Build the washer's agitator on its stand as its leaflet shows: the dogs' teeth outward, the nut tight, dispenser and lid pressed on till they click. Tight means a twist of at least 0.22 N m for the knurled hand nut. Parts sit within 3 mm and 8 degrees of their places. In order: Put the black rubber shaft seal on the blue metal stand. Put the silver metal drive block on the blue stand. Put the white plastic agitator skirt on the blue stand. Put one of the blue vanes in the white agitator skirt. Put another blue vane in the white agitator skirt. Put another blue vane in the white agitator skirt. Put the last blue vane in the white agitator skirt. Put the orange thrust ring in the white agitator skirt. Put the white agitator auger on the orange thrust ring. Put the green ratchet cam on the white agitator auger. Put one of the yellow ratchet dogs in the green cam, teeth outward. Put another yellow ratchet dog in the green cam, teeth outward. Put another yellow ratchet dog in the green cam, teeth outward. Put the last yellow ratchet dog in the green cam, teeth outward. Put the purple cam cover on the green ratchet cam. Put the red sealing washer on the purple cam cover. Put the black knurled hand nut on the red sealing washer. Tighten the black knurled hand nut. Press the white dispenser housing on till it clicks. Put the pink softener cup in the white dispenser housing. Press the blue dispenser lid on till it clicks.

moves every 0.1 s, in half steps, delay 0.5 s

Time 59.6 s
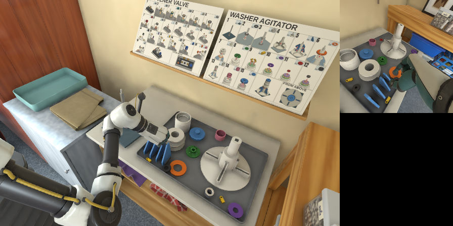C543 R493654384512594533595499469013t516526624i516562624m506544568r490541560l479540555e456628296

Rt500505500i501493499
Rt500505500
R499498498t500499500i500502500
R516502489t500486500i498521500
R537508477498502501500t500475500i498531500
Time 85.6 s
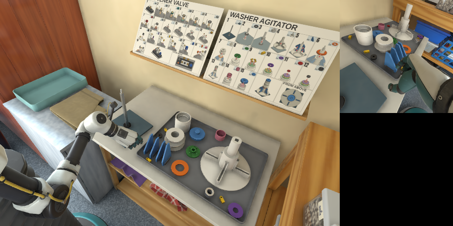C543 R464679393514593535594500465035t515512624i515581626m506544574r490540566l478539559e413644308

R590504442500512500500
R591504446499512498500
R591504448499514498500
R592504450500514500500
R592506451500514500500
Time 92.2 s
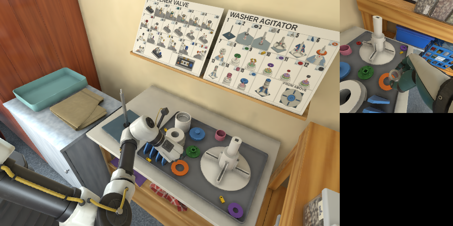C543 R512665371522592532581501441019t515522624i515568625m507545563r490542556l478542551e464620290

R431454565502492501500
R431452565502490501500
R430452563500490500500
R429452559500492500500
R429452559500492500500
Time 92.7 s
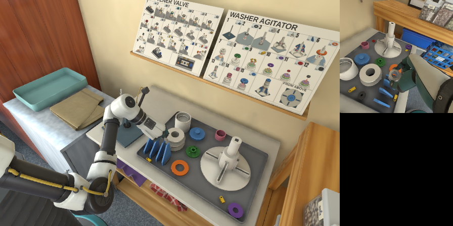C543 R493653388519592533585501447019t515522624i515568625m507545563r490542556l478542551e447633309

R427450558500492500500
R426450556502490499500
R426450554502490501500
R428452549501492502500
R433456542500494500500
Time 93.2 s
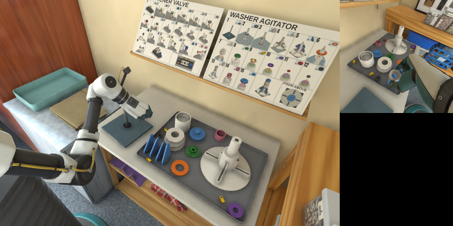C543 R475641406516592535589502455019t515522624i515568625m507545563r490542556l478542551e427636331

R445464532502494499500
R460472521502494499500
R478482510
hold
hold
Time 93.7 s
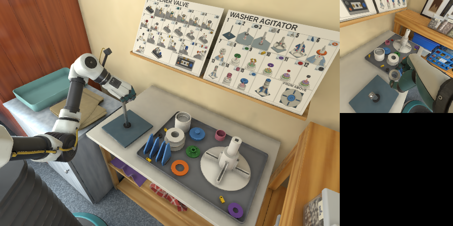C543 R455629420512592536592503462019t515522624i515568625m507545563r490542556l478542551e409629348

hold
hold
hold
R496496495
hold
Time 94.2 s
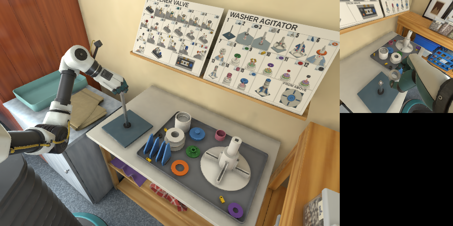C543 R449624425512592537593502464019t515522624i515568625m507545563r490542556l478542551e401625353

hold
hold
R489496528499500498500
R482494555
R482500555499500498500
R487510535
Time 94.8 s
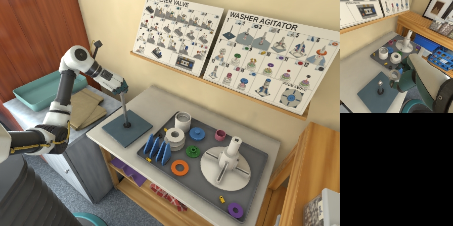C543 R448624424512592537593503464019t515522624i515568625m507545563r490542556l478542551e401625353

R492516515
R496518501
R497522497
R497524497
R498520499
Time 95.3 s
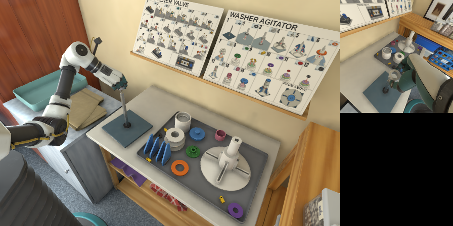C543 R446625434513592536593501464019t515522624i515568625m507545563r490542556l478542551e400621358

R498516499
R498512499
R498512499
R498520499
R497532497
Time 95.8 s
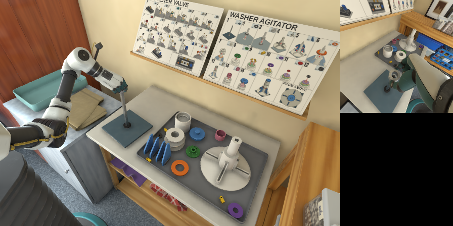C543 R445632435513592537593501465019t515522624i515568625m507545563r490542556l478542551e399622357

R497550497
R497566497
R497582497
R497594497
R497598497
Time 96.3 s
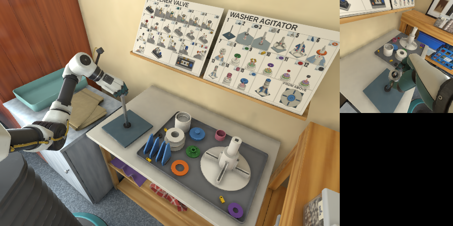C543 R445637435513592536594501465019t515522624i515568625m507545563r490542556l478542551e399623355

R497598497
R497600497
R497596497
R497578497
R497562497
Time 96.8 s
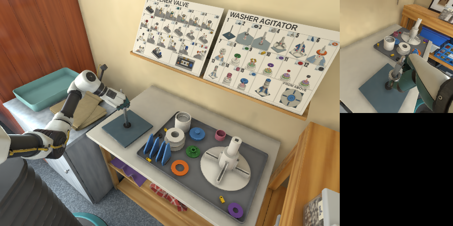C543 R445659435513592536594501465019t515522624i515568625m507545563r490542556l478542551e399628350

R497546497
R497530497
R497514497
hold
hold
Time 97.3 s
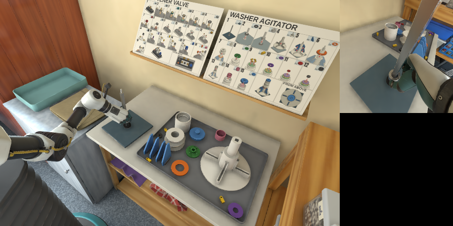C543 R445684435513592536593501464019t516522624i515568625m507545563r490542556l478542551e401629348

hold
Rt499508499i501492499
Rt499500500i500499500
Rt500498500i500502500
Rt500496500i500504500
Rt500493500i500509500m500499503r500499502l500499501
Ri500509500m500499507r500497503l501497503
R498496501t499498500i500506500m500499509r500499506l500499504
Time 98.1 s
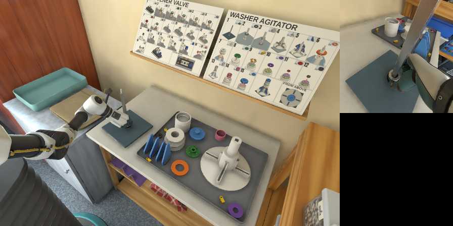C543 R445690435513592537594501465020t516522624i515568625m507545563r490542556l478542551e402628349

Ri500501500r500499504l500499503
Rm499500505r500500503l500501504
Rr500500502l501499504
R497488497r500500502l501499504
R496474493m500500501r500500502
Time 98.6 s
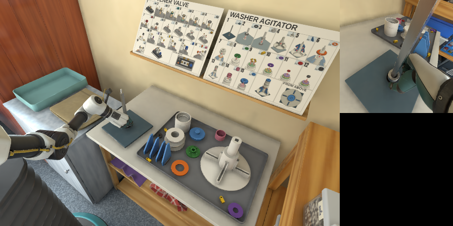C543 R445690435513592536594501465030t516515625i515576626m507544565r490541558l478541552e402628349

R494460485r500500502
R491450474r500500502
R487446466
R486446464
R490458472
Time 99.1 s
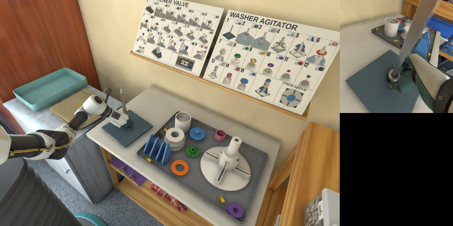C543 R445690435513592537594501465030t515516625i515578626m506543573r490540563l478540558e401628349

R494478487
hold
hold
hold
hold
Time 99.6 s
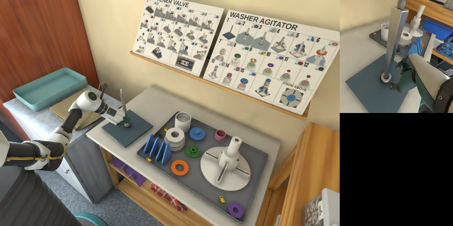C543 R443677428512592537594501465030t515516625i515578626m506543574r490540566l479539559e398634341

hold
Rt500497500i501504500m500500504
Rt500489501i501513501m499504521
Rt500479500i505519500m499527543
Rt500476498i508523498m500552545
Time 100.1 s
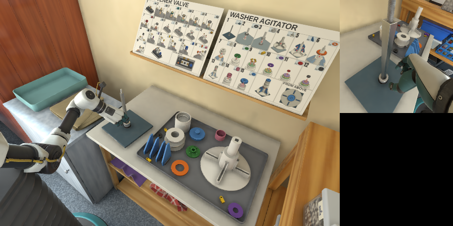C543 R442675427512592536594501465030t515516625i515578626m506543574r490540566l479539559e397634340

Rt500482498m501553529
Ri504509498m501539509
Rm501519500
hold
hold
Rm500501500
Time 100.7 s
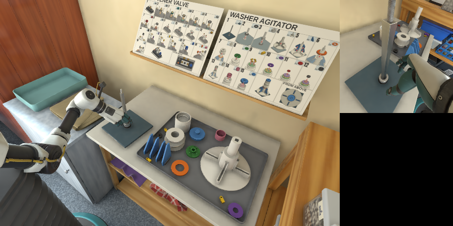C543 R442675427513592537594501465081t515494624i521601625m505578622r490540566l479539559e397634340

hold
hold
hold
hold
R516482489500502500500t500515501i500486501m500490500
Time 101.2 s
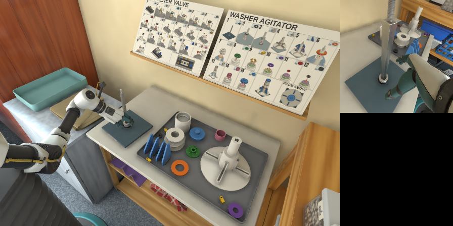C543 R442675427513592537594501465096t515488623i523606624m506606625r490540566l479539559e397634340

R538468481502502499500t500518501i500484501m500487500
R563456472502504499500t500516501i500486501m500488500
R580446465501504498500m500488500
R583444464503504497500t500505500i500495500m500495500
R585446462503504497500t500503500m500495500
R585446462503504497500i500501500m500499500
R587450461502504499500t500507500i500499500m500496500r500500499l500500499
R589452461502504499500t500503500i500498500m500499500r499500500l500501500
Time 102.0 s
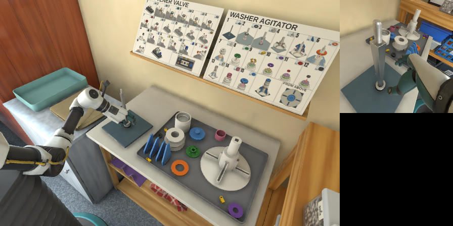C543 R450670424513592537593502463074t515504624i523591625m506595625r490540566l479539559e402636337

R591454460503506497500t501507500i500494500m500497500r500501499l500500499
R589458461t500497500i500499500m500499500r500500501l500500501
R589460461501504498500t500496500
R592460458503504497500r500500501
R592464458503506497500
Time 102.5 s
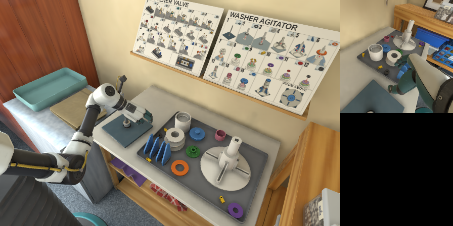C543 R474656414516591539592501460063t515509624i523588626m506587625r490540566l479539559e421637331

R592466458
R593468460502504499500
R594472457503506497500
R596474457503506497500
R594478457503504497500
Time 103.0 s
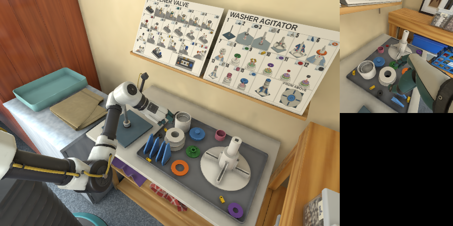C543 R499646403519589541590501456061t515509624i523585625m506585625r490540566l478539560e446631322

R596482459503504497500
R596486459
R596490459502504499500
R598494456503506497500
R595500459
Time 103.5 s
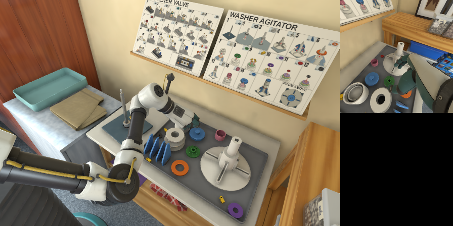C543 R523639393522588542588500453062t515509624i523585625m506585625r490540566l478539560e469615308

R589506461501504498500
R580512465503504497500
R563514472
R545512481501502498500
R520506490
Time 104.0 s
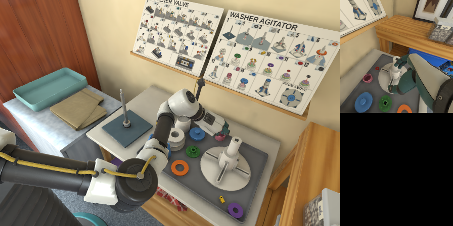C543 R552637381525586544586501449062t515509624i523585625m506585625r490540566l478539560e480597300

hold
hold
hold
hold
hold
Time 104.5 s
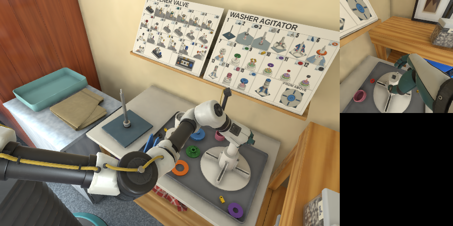C543 R573639373528585545585501447062t515509624i523585625m506585625r490540566l478539560e479599307

hold
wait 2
R494516500
R494538502
R494544502
R494534502
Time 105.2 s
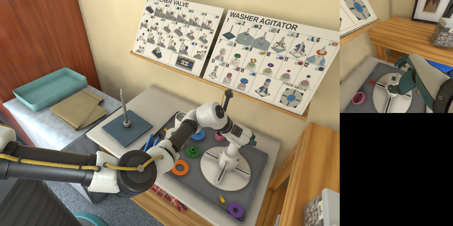C543 R574640373528585545585500447062t515509624i523585625m506585625r490540566l478539560e479599308

R496520499
R495508497
hold
R495498497
hold
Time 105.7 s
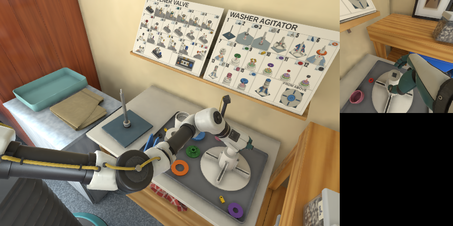C543 R573647373528585545585500447062t515509624i523585625m506585625r490540566l478539560e476603311

Rt500506500i500495500m500495500
hold
Rm500495500
Rt500504500i500495500m500495500
Rt500504500i500495500m500495500
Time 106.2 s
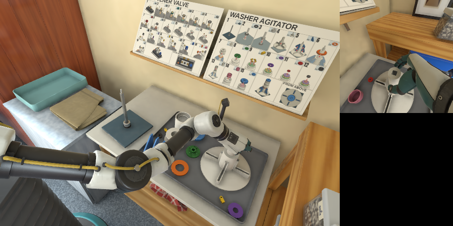C543 R573651373528585545585500447062t515509624i523585625m506585625r490540566l478539560e475605313

Ri500495500m500495500
Rt500504500i500495500m500495500
Rt500504500i500495500m500495500
Ri500495500m500495500
Rt500504500i500495500m500495500
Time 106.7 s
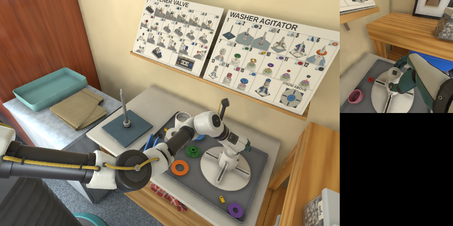C543 R573651373528585545585500447048t515515624i523578625m506578625r490540566l478539560e475605313

Rt500501500i501500500m501500500
Rt501516497i499492498m500493497r500500499l501500499
Rt503533489i498484495m499485494r500500497l501500497
Rt505544481i497477492m499478490
R496490499m499479491r500500497
R495484497t506543481i498476492m499477491r500500497l501500497
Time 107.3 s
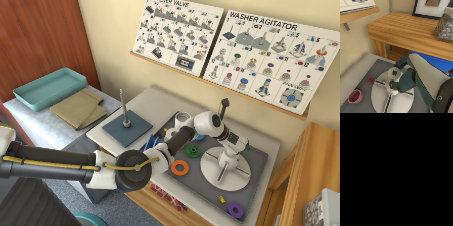C543 R573651373528585545585500447036t515520624i524571626m506571626r490540566l478539560e475605313

R497474497
R498460499r500500497
R498444499r500500497l500500498
R495430495
R495436495
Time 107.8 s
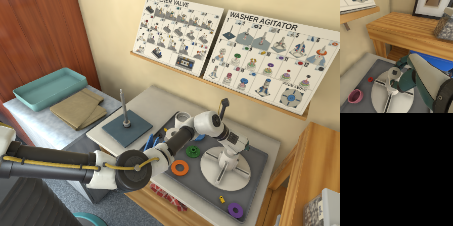C543 R573651373528585545585500447032t514524624i523571625m506570625r490540563l479539557e475605313

R495462495i496477492r499501498l500501498
hold
hold
hold
R481480516500494500500m501479491r500502499l500501499
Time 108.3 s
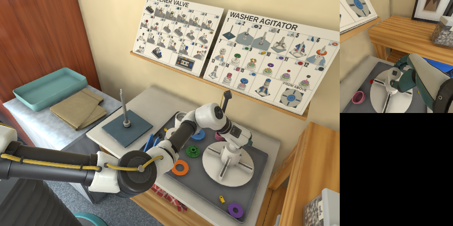C543 R573640374528585545585500447032t514523624i525570625m505569625r491540559l479539553e478600308

R464466533500488500500
R446452550500480500500
R434446560500474500500
R431438565500472500500
R430438561500472500500
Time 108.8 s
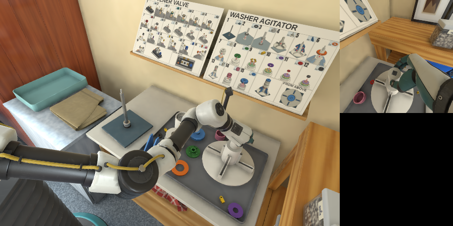C543 R573638374528585545585500447032t514523624i523570625m505569625r490541557l479540552e480598307

R427436560502472499500
R427436558502472499500
R427432558501472502500t507544480r500501499l500501500
R426434556501472502500
R422434555500472500500
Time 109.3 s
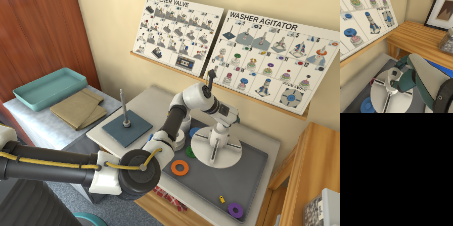C543 R558627390518585549594500466032t514523624i523569625m507569625r490542556l478541551e481595305

R421434551500472500500
R420434549500472500500
R420434547500470500500
R418436548502470499500
R415434544502472501500
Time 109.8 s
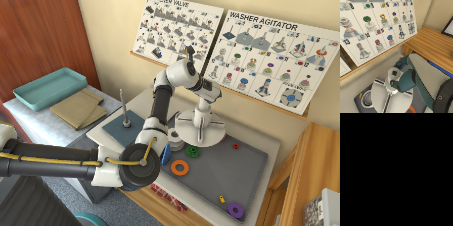C543 R538611406504585552600501491032t515523624i523570625m507569625r490543556l478542551e481595310

R412436543501472502500
R413438539500472500500
R409442538500472500500
R408444534500472500500
R405446533502472499500
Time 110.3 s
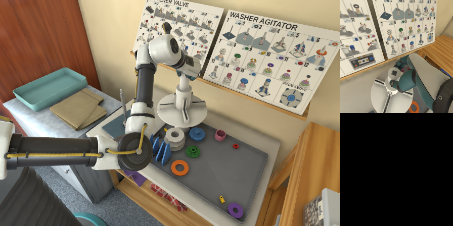C543 R519597418492585551599500514032t515523624i523570625m507569625r490543556l478542551e475600324

R402450529502472499500
R399458524500472500500
R394464521501472502500
R392474515501472502500
R393482509500472500500
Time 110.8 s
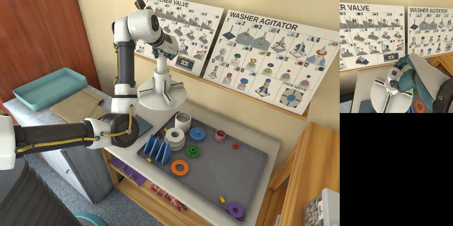C543 R493582430478586547591501542032t515523624i523570625m507569625r490543556l478542551e463601344

R399494501500474500500
R410502496500478500500
R433512492500482500500
R456516491501488502500
R480510495
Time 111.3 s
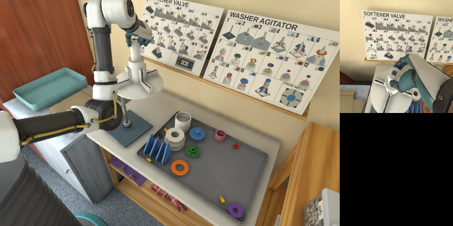C543 R465575437466585539577501564032t515523624i523570625m507569625r490543556l478542551e448600359

hold
hold
Rt507544480m498479491
hold
hold
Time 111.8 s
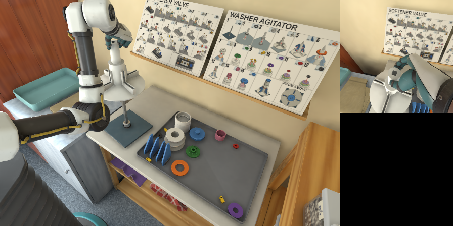C543 R446578436460585534566501575032t515523624i523570625m507569625r490543556l478542551e437606362

R496492495
R498492494
hold
hold
hold
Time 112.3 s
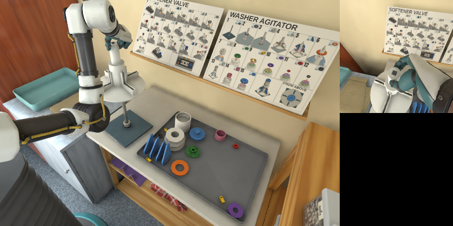C543 R446579436460585533566501575032t516523624i523570625m506569625r490543556l478542551e437607362

R496500495501492498500
R496512493503486495500
R498528494
R499536496502496499500
R497532497
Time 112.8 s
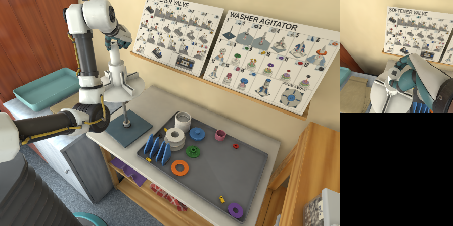C543 R446579436460585534566501575032t516523624i523570625m505569625r490543556l478542551e437607362

R497524497t504544479
R495516497
R495512497
R497512497
R499516496
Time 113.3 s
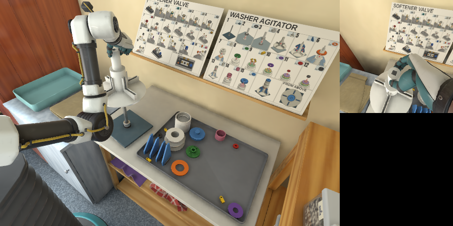C543 R446587435460586532561499580032t517523624i523570625m505569625r490543556l478542551e440611356

R499512496
R497508497
R498504499
R498504499
R497506497
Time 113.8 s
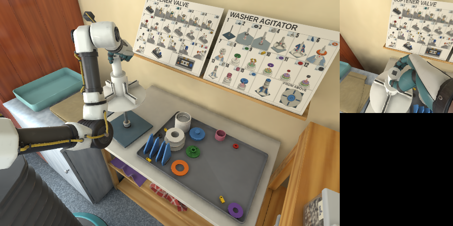C543 R446593435460586532561499580032t516523624i523570625m505569625r490543556l478542551e440616352

R497504497
R497498497
R497494497
Rt504544480
hold
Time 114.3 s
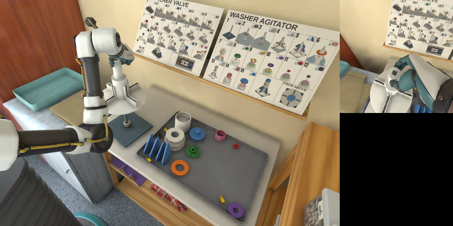C543 R446597435460586532561499580032t516523624i523570625m505569625r490543556l478542551e440618350

R497496497
R499524496
R499554496
R499576496
R498582499
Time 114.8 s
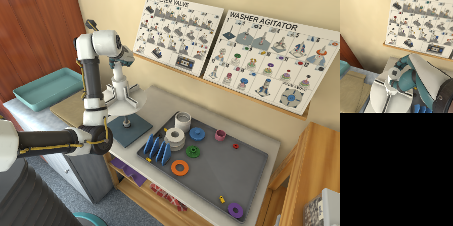C543 R446598435460586532561499580032t515523624i523570625m505569625r490543556l478542551e440619349

R498588499
R497586497
R499578496
R499568496
R499550496
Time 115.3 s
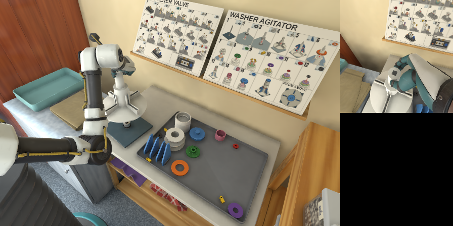C543 R446612435460586532561499580032t515523624i523570625m505569625r490543556l478542551e440624342

R499536496
R498526494
R499518496
R499516496
R498518494
